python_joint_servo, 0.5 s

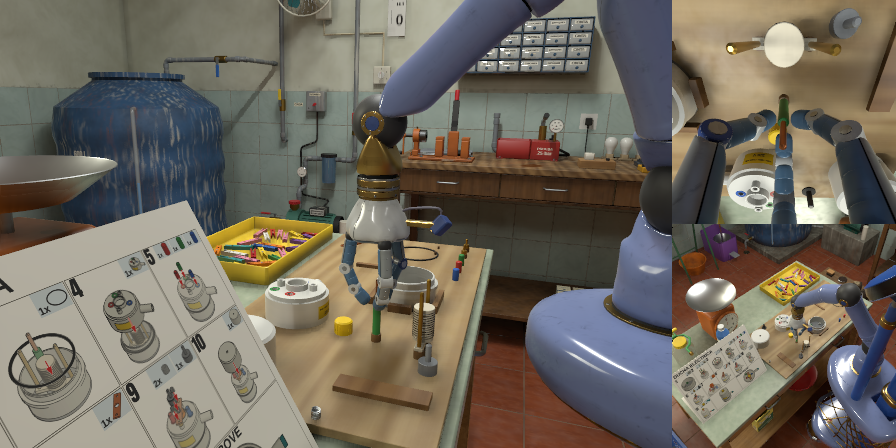R joints -59 25 -31 114 17 46 -61, 403 221 86, -1 -1 -100, 19 98 -1, 18, tips 0 -17 147, 14 8 147, -14 8 147. Torso joints 488. Base. Camera 18 804 371, 60 -76 -25, -78 -62 1
arm.servo_j([-1.024, 0.436, -0.538, 1.993, 0.296, 0.802, -1.066])
arm.gripper.move(0.018)
arm.move_thumb(0.000, -0.017, 0.147)
arm.move_index(0.014, 0.008, 0.147)
arm.move_middle(-0.014, 0.008, 0.147)
torso.move(0.488)
base.move(0.000, 0.000, 0.000)

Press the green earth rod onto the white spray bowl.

arm.servo_j([-1.013, 0.450, -0.527, 2.004, 0.309, 0.774, -1.078])
arm.gripper.move(0.000)
arm.move_thumb(0.000, -0.003, 0.141)
arm.move_index(-0.003, -0.002, 0.138)
arm.move_middle(0.003, -0.002, 0.138)
